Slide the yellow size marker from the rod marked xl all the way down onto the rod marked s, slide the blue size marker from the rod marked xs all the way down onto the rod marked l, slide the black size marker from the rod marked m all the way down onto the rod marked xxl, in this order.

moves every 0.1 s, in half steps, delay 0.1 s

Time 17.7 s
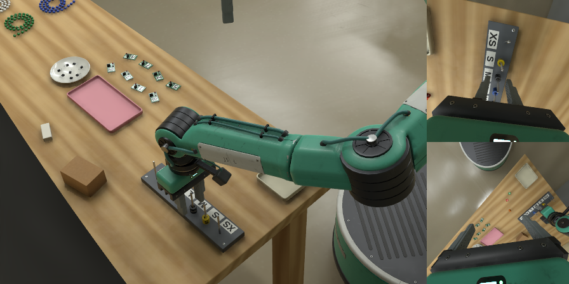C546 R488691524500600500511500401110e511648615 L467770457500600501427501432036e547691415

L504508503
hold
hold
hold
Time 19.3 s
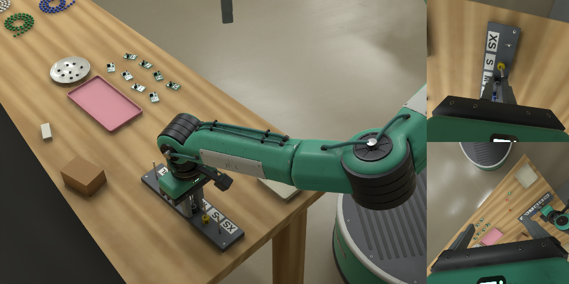C546 R488692524500600500511500401110e511648615 L467771458500600501427501432014e547691415

hold
L502494500
L502482500
L502466502
L502446502
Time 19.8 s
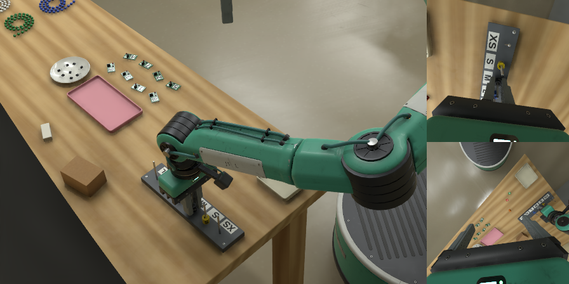C546 R488692524500600500511500401110e511648614 L467768458500600501427501432014e547690415

L504432503
L502426502
L499430504e496470501
L487444516e486472514
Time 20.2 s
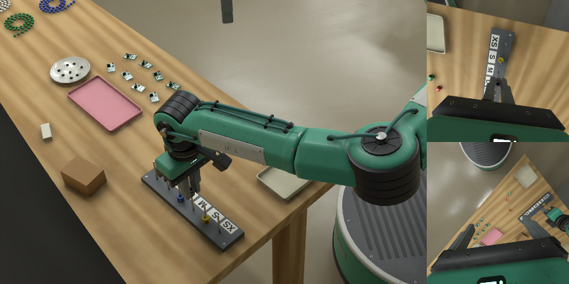C546 R488691524500600500511500401110e511648615 L467754458500600500427500432014e548684413

L474460532
L457480550
L445490564
L439496571
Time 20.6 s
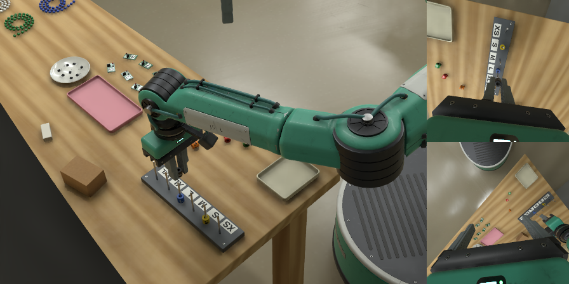C546 R488692524500600500511500401110e511648615 L459749467501600501427501432014e540682422

L442500569
L452510557
L467520541
L482522523
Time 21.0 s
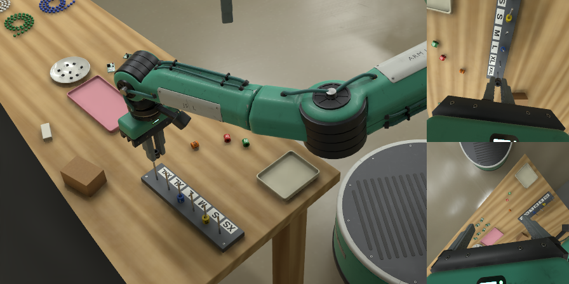C546 R488692524500600500511500401110e511647615 L448751479501600500427501432014e531685437

L495518507
L500508502
L502502500e494500509
Le494498509
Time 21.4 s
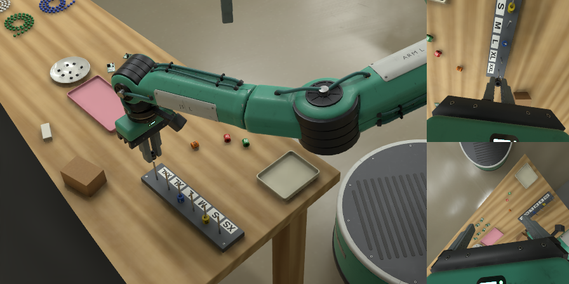C546 R488692524500600500511500401110e511648615 L447754480500600500427500432014e530686439

hold
hold
hold
hold
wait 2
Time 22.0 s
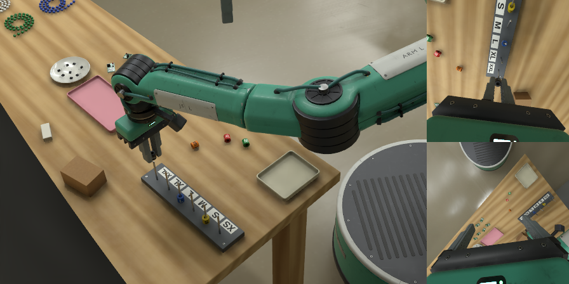C546 R488692524500600500511500401110e511647615 L447754480500600500427500432014e530685439

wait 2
L503504496
L503510494
L505516497
L504518501
L502528502
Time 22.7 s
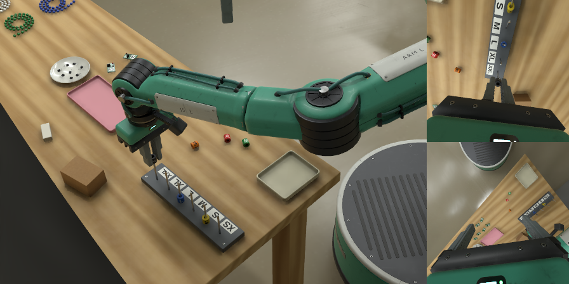C546 R488692524500600500511500401110e511647615 L447757479500600501427500432014e530687439

L502542500
L502550500
L502552500
L502540502
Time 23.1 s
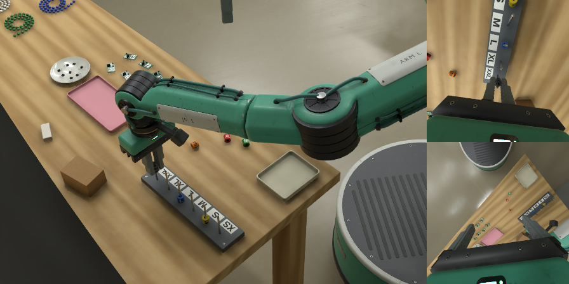C546 R488692524500600500511500401110e511647615 L447766479500600501427501432014e530693441

L504524503e493510515
L502510500
L502500500
hold
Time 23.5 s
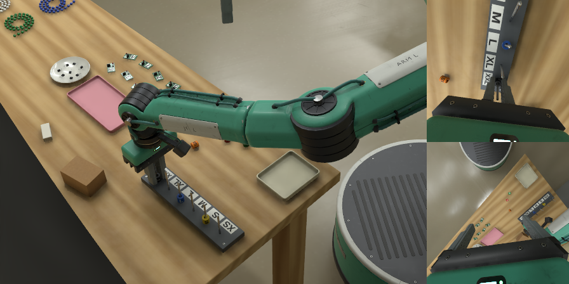C546 R488692524500600500511500401110e511648615 L447771479500600500427500432014e530694442

hold
L502498500500500500522
hold
hold
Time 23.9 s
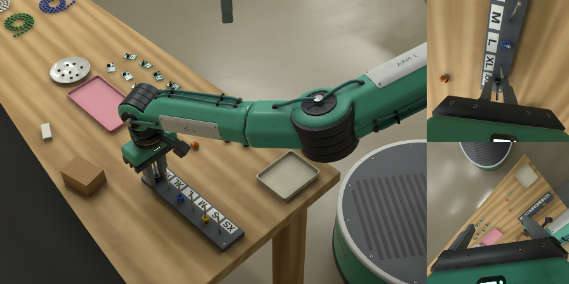C546 R488692524500600500511500401110e511648615 L447771479500600500427501432036e530694442

hold
L504494503
L504476503
L502454500
L502428500
